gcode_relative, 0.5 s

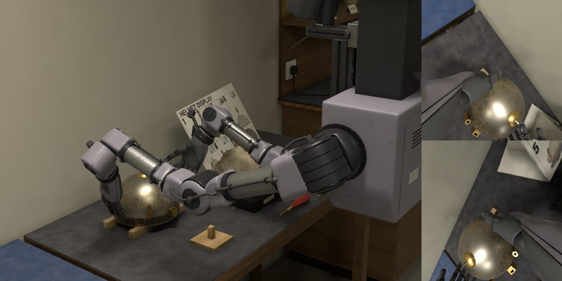R 718 -40 934, 27 93 -27, 33 -35 -88, 42, tips 69 88 86, 30 140 101, 5 150 106, -19 138 105, -44 119 89. L 736 116 936, 6 -96 -27, -40 -27 88, 42, tips 69 -88 86, 30 -140 101, 5 -150 106, -20 -142 102, -44 -119 89. Base. Camera -536 1284 1674, 59 -73 -34, -78 -62 -3

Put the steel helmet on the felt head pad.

T1 G91 G1 X3.3 Y20.9 Z-26.9 A-0.5 B0.2 C0.5 S41.7
T2 G91 G1 X-2.1 Y-20.2 Z-27.4 A0.0 B0.0 C0.0 S42.2
